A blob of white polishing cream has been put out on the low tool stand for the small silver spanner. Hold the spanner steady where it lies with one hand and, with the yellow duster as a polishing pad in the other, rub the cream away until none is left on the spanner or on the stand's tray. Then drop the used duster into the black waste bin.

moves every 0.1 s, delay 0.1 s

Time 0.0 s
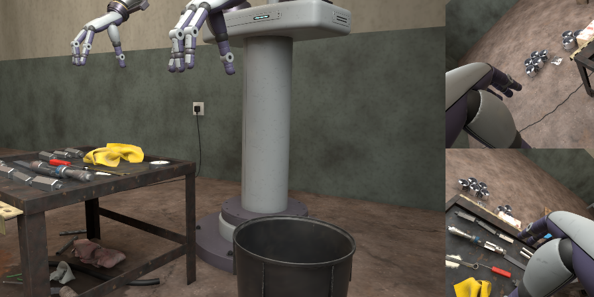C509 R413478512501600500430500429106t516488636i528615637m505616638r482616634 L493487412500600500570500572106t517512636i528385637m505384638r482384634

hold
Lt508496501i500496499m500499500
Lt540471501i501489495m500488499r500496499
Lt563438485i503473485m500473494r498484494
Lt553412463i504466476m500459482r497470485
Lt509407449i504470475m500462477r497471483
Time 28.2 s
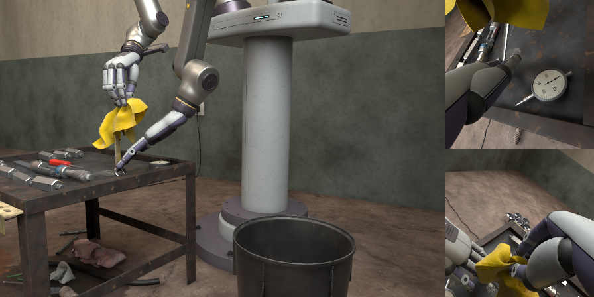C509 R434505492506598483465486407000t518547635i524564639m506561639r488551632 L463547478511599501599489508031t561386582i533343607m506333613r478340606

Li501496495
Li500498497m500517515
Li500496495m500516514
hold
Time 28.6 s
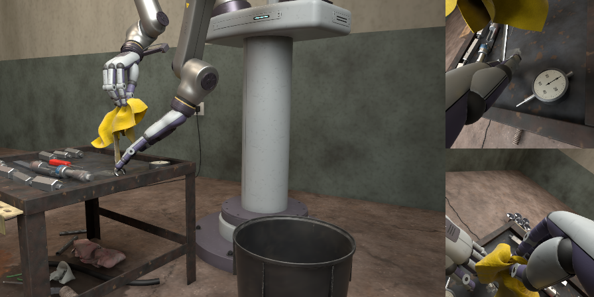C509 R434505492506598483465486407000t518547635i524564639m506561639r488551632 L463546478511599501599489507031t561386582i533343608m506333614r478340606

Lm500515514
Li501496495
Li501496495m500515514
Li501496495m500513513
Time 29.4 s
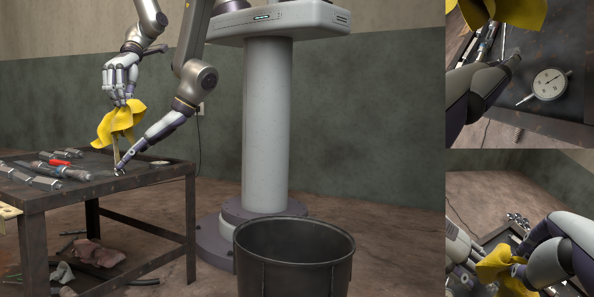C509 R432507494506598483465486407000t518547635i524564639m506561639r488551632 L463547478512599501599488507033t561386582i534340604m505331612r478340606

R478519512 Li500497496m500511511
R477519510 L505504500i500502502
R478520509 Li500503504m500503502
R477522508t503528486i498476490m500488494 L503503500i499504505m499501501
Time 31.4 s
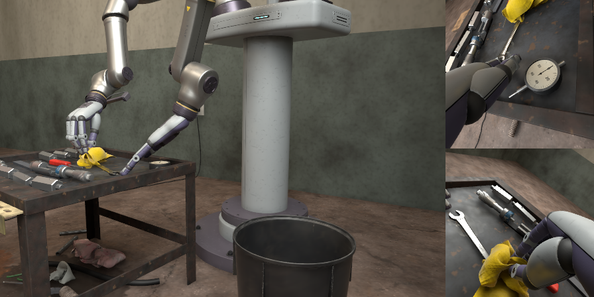C509 R401540509505599484465487407000t518546636i523563639m505561639r488552633 L467550478517599501598483506034t561386582i534341605m505329610r478340606

L501498500m500501501
L501491500m500502502
L496487503m499500500
L487487509m500499500
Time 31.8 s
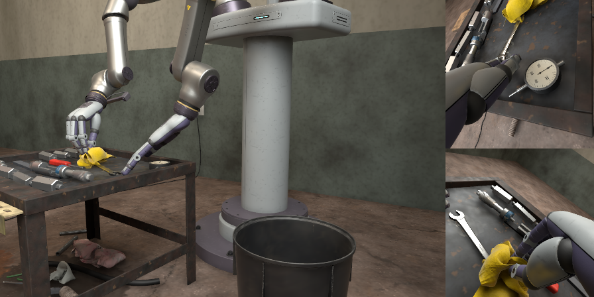C509 R401540509505599484465487407000t518546636i523563639m505560639r488551633 L466547479517599501598483506033t561386582i534341605m506331611r478340606

L481491515
L479498516
L483505513
L492510506m500499499
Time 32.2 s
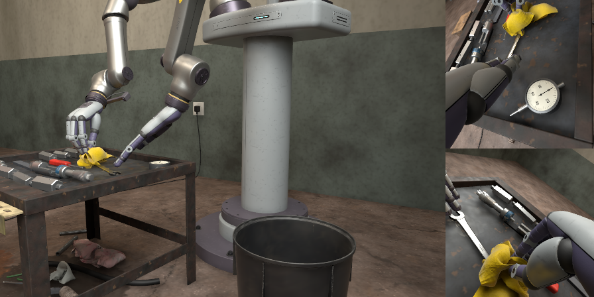C509 R401540509505599484465487407000t518546636i523563639m506560639r488551633 L459545484517598501598483506034t561386582i534341605m505330611r478340606

L498511502m500501500
hold
hold
Lm500501502
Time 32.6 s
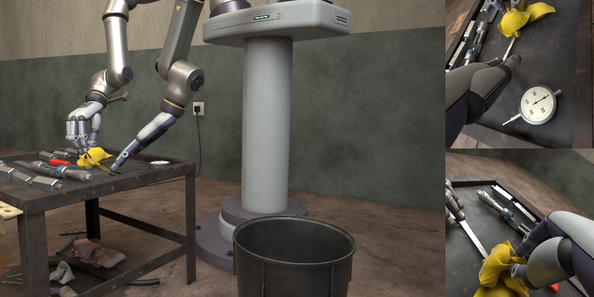C509 R401540509505599484465487407000t518546636i523563639m505560639r488551633 L457548485517599501598483506034t561386582i534341605m506330610r478340606

Lm500499500
Lm500501502
Lm500501500
L501502500m500501500
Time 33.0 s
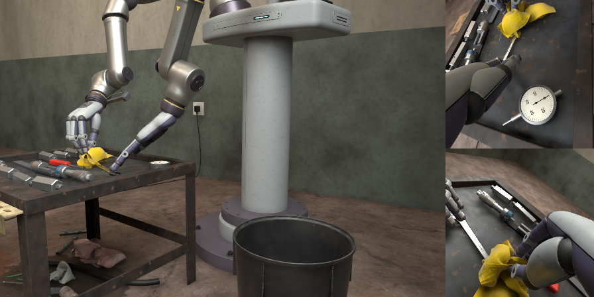C509 R401540509505599484465487407000t518546636i523563639m506561639r488551633 L457548485517599501598483506034t561386582i534341605m505329610r478340606

L501506500501500499500
L501508500m500502502
L503507501m500503504
Lm500504506
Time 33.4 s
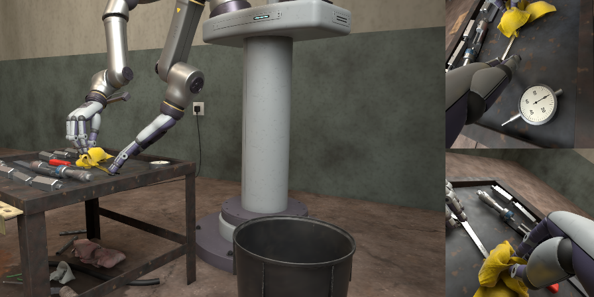C509 R401540509505599484465487407000t518546636i523564639m506560639r488551633 L457550485516599501598484506035t561386582i534341605m506327606r478340606

L505503501m500505507
L506503501m500506508
L508503499m500505507
L511504497m500506508
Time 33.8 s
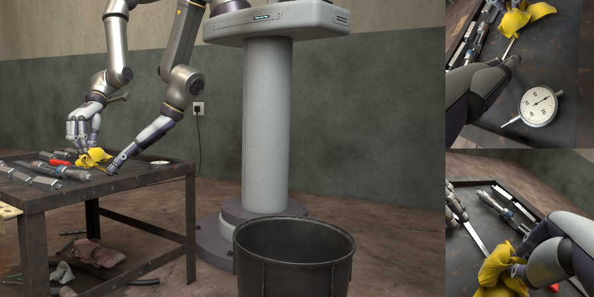C509 R401540509505599484465487407000t518546636i523564639m505560639r488551633 L456550485515599502599485506035t561386582i534341605m506327607r478340606

L512503494
L512502493500500496500m500507509
L512502492
L512502492m500508510
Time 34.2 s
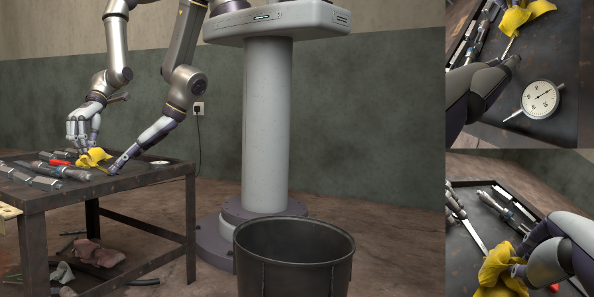C509 R401540509505599484465487407000t518546636i523563639m506561639r488551633 L458550482515599501599485505036t561386582i534341605m506326605r478339606

L512502491
L512502492m500509511
L511502492m500510512
Rt501517493i499484494m500491496 L510502493m500511513
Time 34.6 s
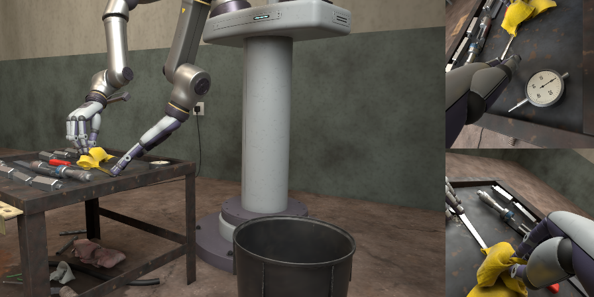C509 R401540509505599484465487407000t518545636i523563639m505561639r488551633 L461550479515599501599485504036t561386582i534341605m506326606r478340606

Rt502521491i498481493m500490495 L508502495m500512513
Rt502524489i498479491m500489494r500499499 L507502497m500512514
Rt503528487i498477491m500487494r500498499 L507503499m500513514
Rt503531484i498476489m500486493
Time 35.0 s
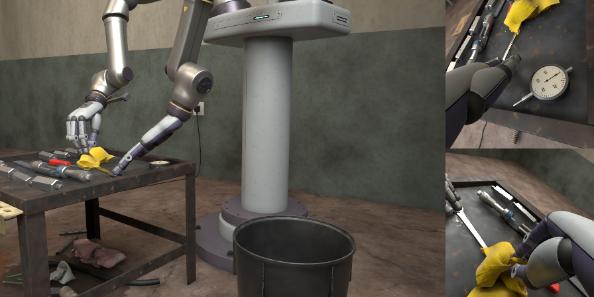C509 R401540509506599484465487407000t518546636i523563639m505561639r488551632 L462550477515599501599485505034t561386582i534341605m506329610r478340606

Rt503532484i498475489 Lm500508508
Rt502526488i498479491m500489494r500499500
Rt501518493i499483494m500491496r500501500
Rt501515494i499485494m500492496 L506501500
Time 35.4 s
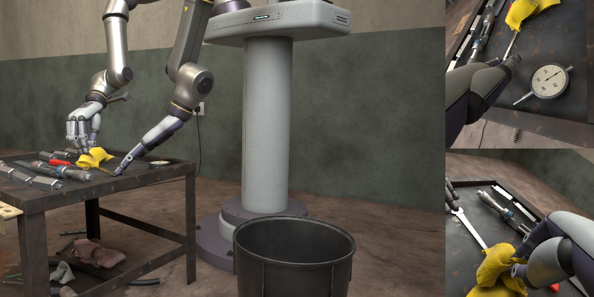C509 R401540509505599484465487407000t518546636i523563639m505561639r488551633 L462550477515599501599485505033t561386582i534341605m506331612r478340606

L505495500501498494500m500507508
L502490502m500507507
Ri499485495 L495490509500499496500m500506506
L492495513m500504504
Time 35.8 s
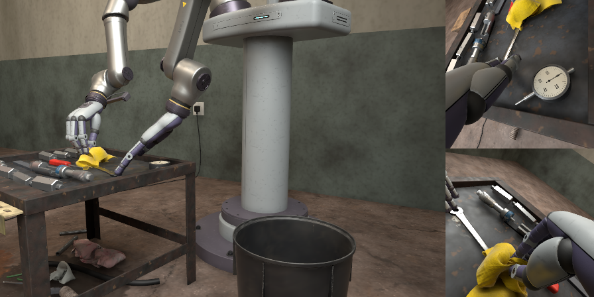C509 R401540509505599484465487407000t518545636i523563639m506560639r488552632 L462547478519598502598481506030t561386582i534341605m505337618r478340606

L490501515m500496496
L491506513m500493493
L495507508m500496496
L500507503m500496496
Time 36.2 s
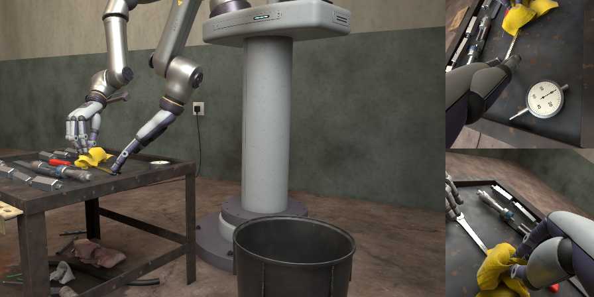C509 R401540509505599484465487407000t518545636i523563640m505560639r488552632 L457548483520598501598480507032t561386582i534341605m505332614r478340606

Lm500498497
Lm500498497
Lm500499498
hold
